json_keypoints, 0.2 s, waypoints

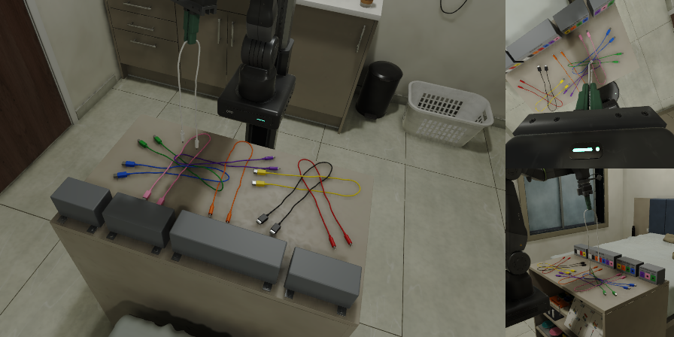R 478 -76 1298, 16 -7 -99, -40 -92 0, 2. Base. Camera 1232 287 1739, -66 -15 -74, -30 95 7
{"arm": {"points": [459.2, -68.3, 1415.8, 482.6, -66.1, 1297.6, 473.6, -86.6, 1297.5]}, "base": [0.0, 0.0, 0.000]}

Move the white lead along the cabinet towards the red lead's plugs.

{"arm": {"points": [472.4, -47.0, 1416.5, 494.2, -45.5, 1298.1, 484.9, -63.4, 1297.8]}, "base": [-0.1, 0.1, 0.001]}
